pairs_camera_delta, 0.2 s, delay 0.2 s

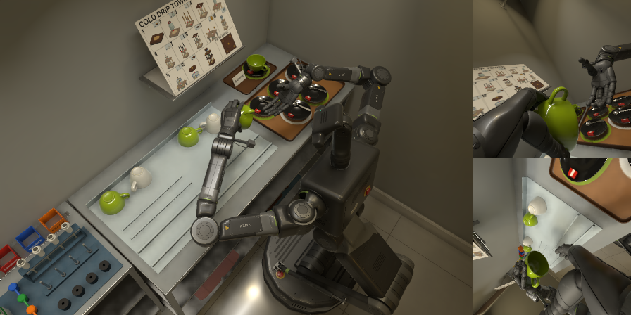R 143 -244 1401, -75 36 -56, -31 56 77, 96, tips 15 -24 117, 21 118 117, 4 118 118, -12 119 114, -28 116 94. L 16 -169 1386, 26 -18 95, -2 98 19, 95, tips 14 12 123, 20 -100 126, 4 -95 126, -12 -96 121, -27 -96 106. Base. Camera 1284, 0 -58 -81

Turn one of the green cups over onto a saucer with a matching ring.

R: position x=+0 y=+0 z=+0 rotation rx=+0.1 ry=+0.0 rz=+0.0 thumb thumb_x=+0 thumb_y=+0 thumb_z=+0 index index_x=+0 index_y=+0 index_z=+0 ring ring_x=+0 ring_y=+0 ring_z=+0 little little_x=+0 little_y=+0 little_z=+0 | L: position x=+73 y=-45 z=-19 rotation rx=+8.5 ry=+9.9 rz=-8.0 grip=-15 thumb thumb_x=+1 thumb_y=-27 thumb_z=+5 index index_x=-1 index_y=+14 index_z=+3 middle middle_x=+1 middle_y=+6 middle_z=+0 ring ring_x=+0 ring_y=+0 ring_z=+0 little little_x=+0 little_y=+0 little_z=+0
